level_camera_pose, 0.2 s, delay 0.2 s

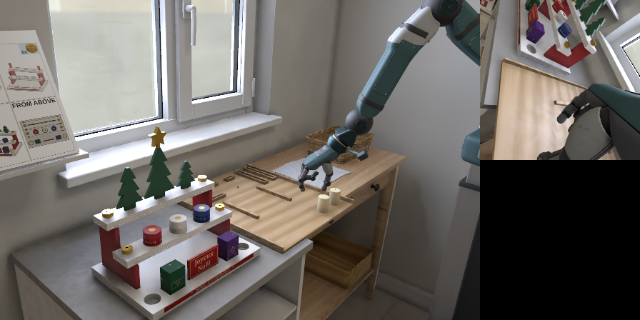R 240 513 1162, 1 99 15, -99 2 -10, 32, tips 15 14 124, 15 79 125, 6 43 74. Base. Camera 1439, 1 35 94, 100 -3 0
R560628541501599515401502490032t500500500i500500500m500500500 B500500500

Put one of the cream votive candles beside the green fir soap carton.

R560628541501599516400503490032 B441500500
